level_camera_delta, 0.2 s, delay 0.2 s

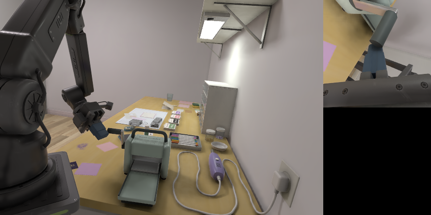R -174 243 563, 71 59 -39, 51 -81 -29, 0. Camera 386, 2 23 97, 99 -10 0

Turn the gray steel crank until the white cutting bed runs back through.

R522481577500500500500
